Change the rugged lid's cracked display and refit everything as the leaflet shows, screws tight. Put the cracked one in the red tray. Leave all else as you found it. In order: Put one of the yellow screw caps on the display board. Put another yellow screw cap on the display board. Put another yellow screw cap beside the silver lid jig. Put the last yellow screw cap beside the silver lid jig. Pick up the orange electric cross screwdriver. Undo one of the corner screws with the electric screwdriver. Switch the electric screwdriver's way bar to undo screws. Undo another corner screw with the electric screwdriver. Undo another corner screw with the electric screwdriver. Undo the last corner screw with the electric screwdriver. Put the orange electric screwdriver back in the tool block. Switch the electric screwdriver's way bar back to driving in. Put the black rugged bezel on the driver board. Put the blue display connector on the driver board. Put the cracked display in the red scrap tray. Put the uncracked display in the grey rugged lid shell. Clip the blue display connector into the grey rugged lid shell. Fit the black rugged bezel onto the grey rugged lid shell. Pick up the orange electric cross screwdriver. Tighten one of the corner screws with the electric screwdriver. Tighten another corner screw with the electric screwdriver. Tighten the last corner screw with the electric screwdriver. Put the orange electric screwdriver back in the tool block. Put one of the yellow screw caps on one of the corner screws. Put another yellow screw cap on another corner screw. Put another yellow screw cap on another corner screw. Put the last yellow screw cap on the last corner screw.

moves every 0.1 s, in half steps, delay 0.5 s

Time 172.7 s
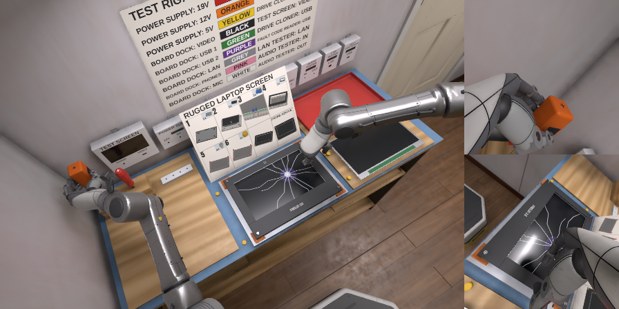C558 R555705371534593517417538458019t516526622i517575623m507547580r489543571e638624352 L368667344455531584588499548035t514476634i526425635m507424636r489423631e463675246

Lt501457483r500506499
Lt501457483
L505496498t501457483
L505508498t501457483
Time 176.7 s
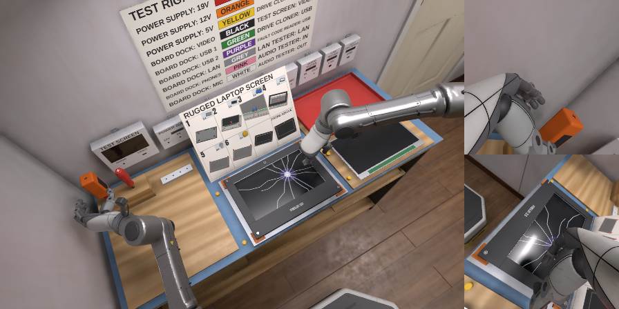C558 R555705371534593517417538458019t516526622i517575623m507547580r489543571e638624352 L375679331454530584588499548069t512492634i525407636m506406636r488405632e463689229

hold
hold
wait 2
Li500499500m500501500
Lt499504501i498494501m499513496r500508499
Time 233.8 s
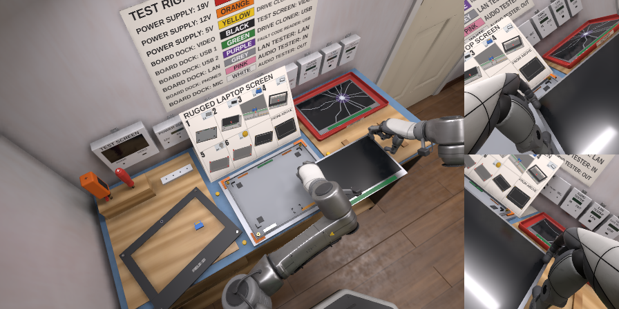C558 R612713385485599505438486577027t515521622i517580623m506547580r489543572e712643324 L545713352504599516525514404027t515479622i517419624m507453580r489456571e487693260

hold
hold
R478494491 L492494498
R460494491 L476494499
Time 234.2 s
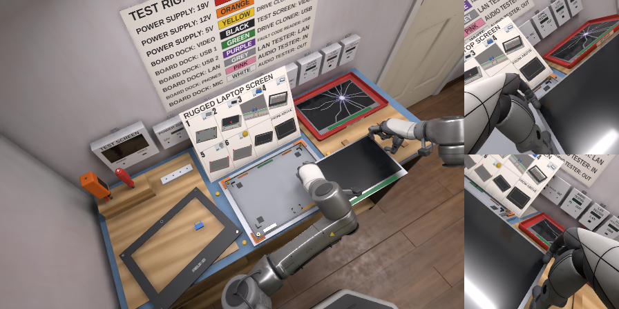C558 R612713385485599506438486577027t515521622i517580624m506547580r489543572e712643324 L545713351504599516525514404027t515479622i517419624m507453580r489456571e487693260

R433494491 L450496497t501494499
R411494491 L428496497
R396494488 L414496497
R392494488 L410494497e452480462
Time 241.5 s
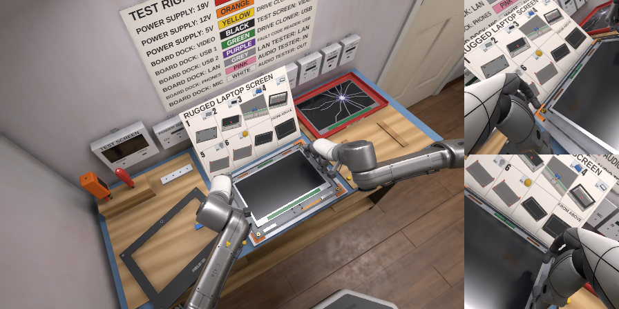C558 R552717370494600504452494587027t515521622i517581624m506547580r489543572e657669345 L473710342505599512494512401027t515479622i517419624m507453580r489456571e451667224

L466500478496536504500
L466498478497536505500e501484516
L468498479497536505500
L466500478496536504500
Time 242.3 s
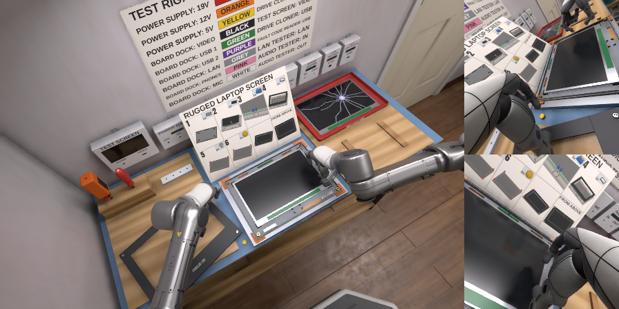C558 R552717365499600503458497591027t515521622i517581624m506547580r489543572e653670345 L458711333504600506445507417027t515479622i517419624m507453580r489456571e448655223

L468506479496534504500
L472514479496532504500
L482524487496522503500
L492530494498510504500
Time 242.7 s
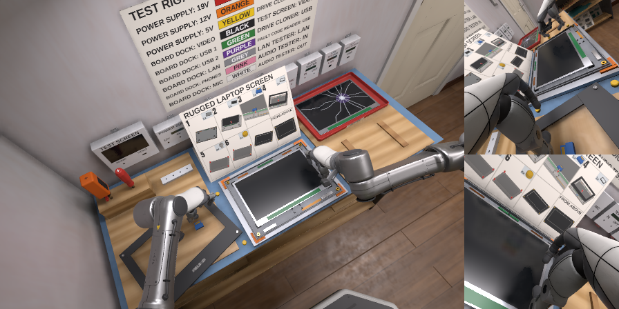C558 R552717365499600502458497591027t515521622i517581624m506547580r489543572e653670345 L450712328502600503424504435027t515479622i517419624m507453580r489456571e449655228

L500522496
L502506496499500502500
hold
hold
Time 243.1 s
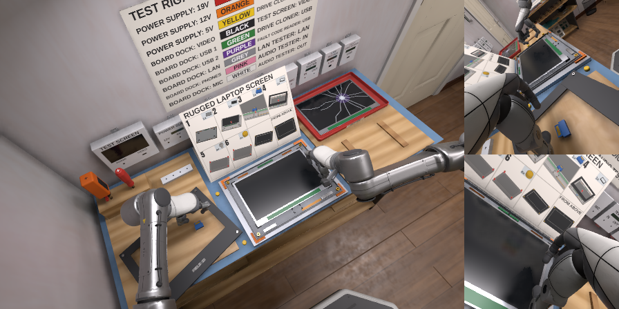C558 R552717365499600503458497591027t515521622i517581624m506547580r489543572e653670345 L444715324501600501412501453027t515479622i517419624m507453580r489456571e451656235

hold
L503498499
L504504496
L507512490500502500500
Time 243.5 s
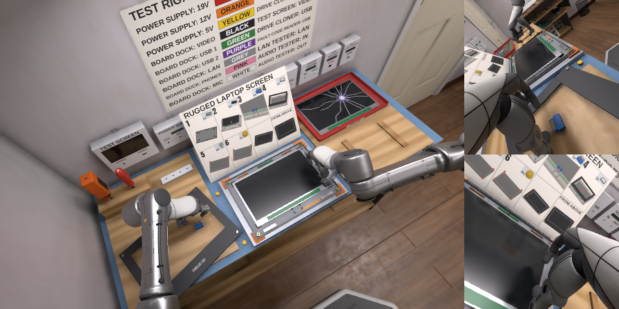C558 R552717365499600502458497591027t515521622i517581624m506547580r489543572e653670345 L443718324500600500411500454027t515479622i517419624m507453580r489456571e452657235

L510522485500504500500
L510532485e503512499
L508532488500502500500
L504524496
L504514497
hold
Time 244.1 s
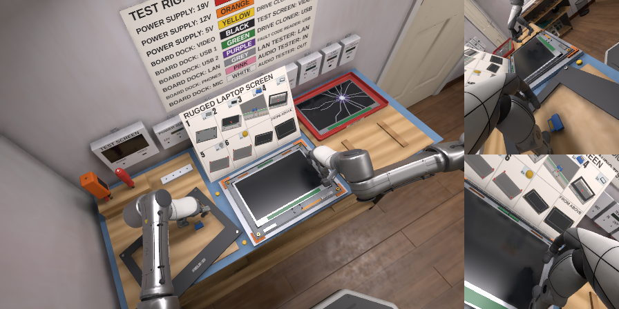C558 R552717365499600502458497591027t515521622i517581624m506547580r489543572e653670345 L444720323500600500411500455027t515479622i517419624m507453580r489456571e452659234

hold
L503498499
hold
Lt500497500i500504500
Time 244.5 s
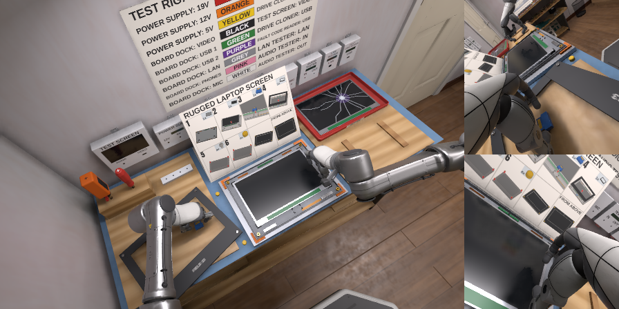C558 R552717365499600502458497591027t515521622i517581624m506547580r489543572e653670345 L445726321500600500410500456027t515479622i517419624m507453580r489456571e452660234

Lt501495500i501505500
Li501505500
Lt501496500i501505500
Lt500496500i500505500
Lt500496500i500505500
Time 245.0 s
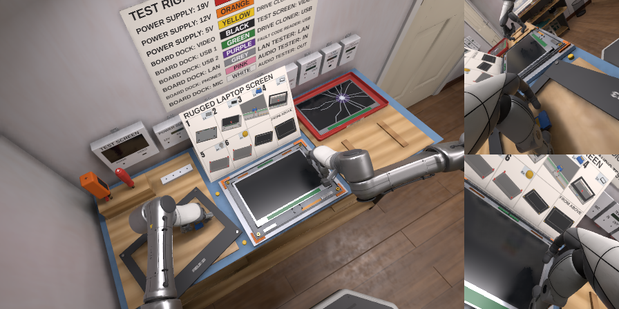C558 R552717365499600502458497591027t515521622i517581624m506547580r489543572e653670345 L445727321500600500410500456027t515479622i517420624m507453580r489456571e452661234

Lt500496500i500505500
Lt501496500i501505500
Lt499500500i500501500
Lt500497499i501503498m500500499r500500499
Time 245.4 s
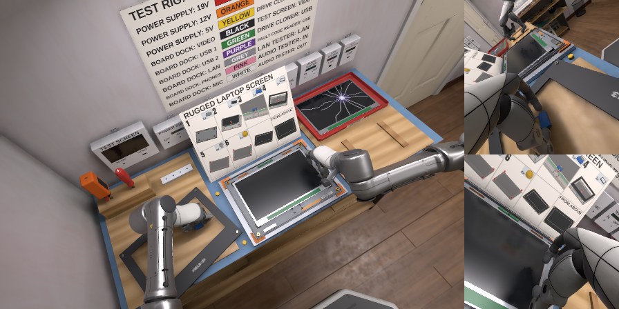C558 R552717365499600502458497591027t515521622i517581624m506547580r489543572e653670345 L445727321500600500410500456018t516474622i518426624m507453580r489456571e452661234

Lt500496499i500504498m500500497r500500497
Lt500495499i500505498m500500496
L504494497t500494499r500500497
L504490497i501505499m500500497r500500497
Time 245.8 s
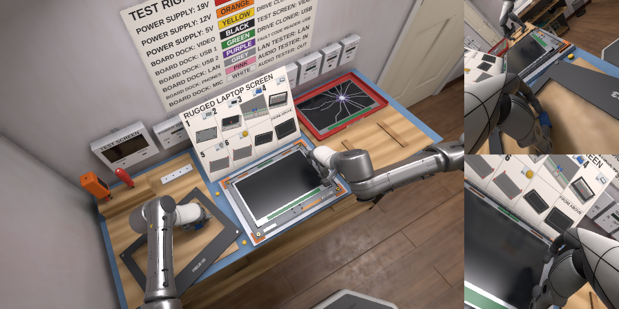C558 R552717365499600502458497591027t515521622i517581624m506547580r489543572e653670345 L445727321500600500410500456013t516471622i518430624m507453580r489456571e452661234

L503482499t501493498i501506498m500500497r500500497
L503472499t500492498i501508497m500500497r500500497
L501468498t500491498m500500497r500499497
L501470498
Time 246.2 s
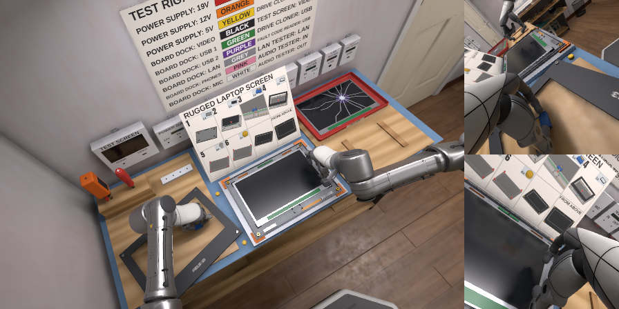C558 R552717365499600502458497591027t515521622i517581624m506547580r489543572e653670345 L445727321500600500410500456012t516471622i518431623m507453577r489456568e452661234

L503478499t501492498m500500497r500499498
hold
Lt501492497m500499497r500499498
hold
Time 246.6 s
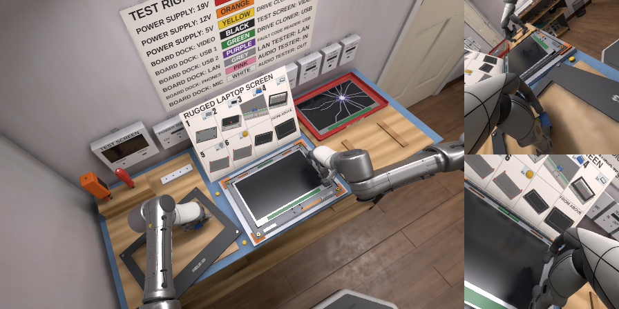C558 R552717365499600502458497591027t515521622i517581624m506547580r489543572e653670345 L445723321500600500410500456012t516470622i518431624m507453573r489456564e451659233

hold
L505482498
L513468500
L543468504498500499500
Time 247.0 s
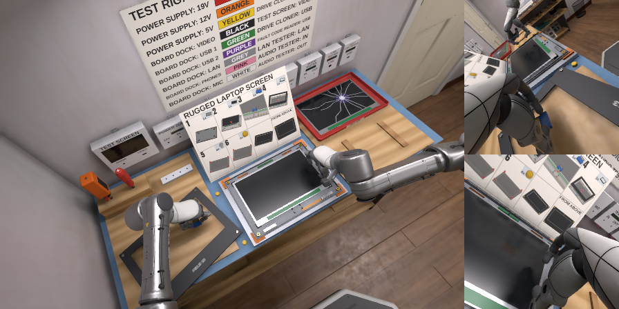C558 R552717365499600502458497591027t515521622i517581624m506547580r489543572e653670345 L445720321500600500410500456012t516470623i518431624m507453570r489455562e451658233

L579480508e498496499
L601490513497500496500e501500498
L606496513
L607500514497500496500
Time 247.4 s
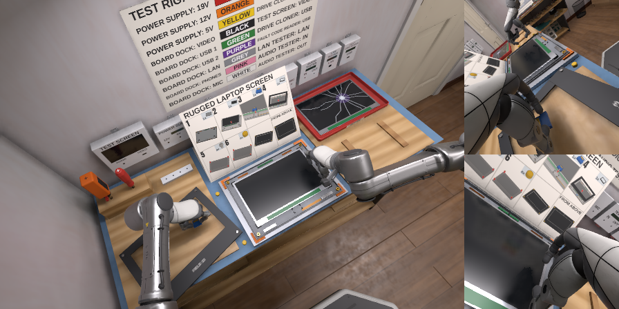C558 R552717365499600502458497591027t515521622i517581624m506547580r489543572e653670345 L445718321500600500410500456012t516470622i518431624m507452568r489454561e450656232

L608500512497500496500
L608498512498500495500
L608498512
L607500514499500497500e515512532
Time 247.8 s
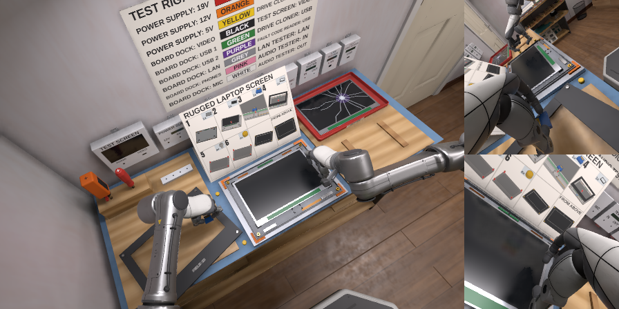C558 R552717365499600502458497591027t515521622i517581624m506547580r489543572e653670345 L462714323501600499410501456012t516470622i518431624m507452568r489454561e450656231

L607500514497500496500e518512536
L606500513498500495500e520514539
L606500511
L608498512499500497500
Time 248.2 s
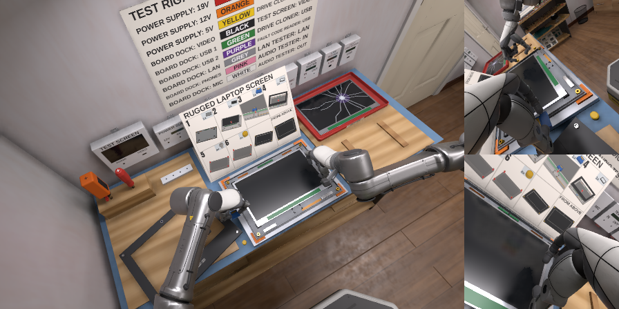C558 R552717365499600502458497591027t515521622i517581624m506547580r489543572e653670345 L484714326504600497410502456012t516470622i518431624m507452568r489454561e452659234

L606500513497500496500
L599508512
L585518509499500497500
L551526506
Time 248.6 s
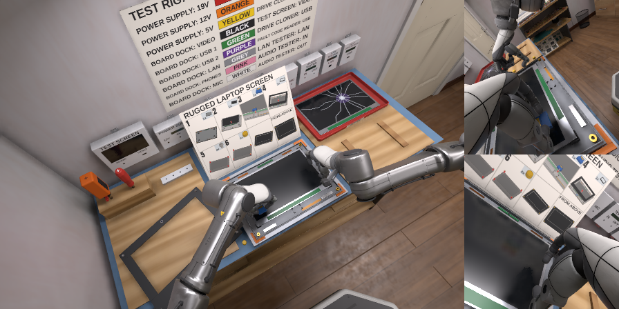C558 R552717365499600502458497591027t515521622i517581624m506547580r489543572e653670345 L507715330506600495410503456012t516470622i518431624m507452568r489454561e455661241

L518530500
L502520496
hold
hold
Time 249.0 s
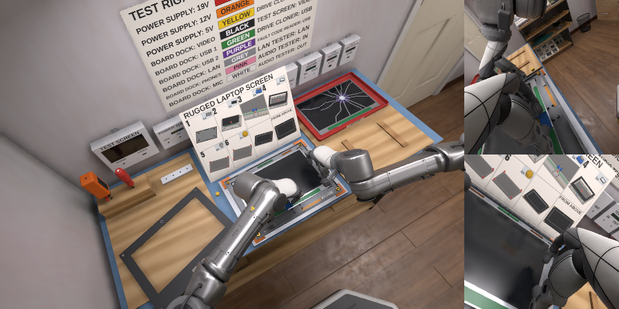C558 R552717365499600502458497591027t515521622i517581624m506547580r489543572e653670345 L528716332507599493410503456012t516470622i518431624m507452568r489454561e462666250

hold
hold
L500500500499500497500
L500502500496500496500
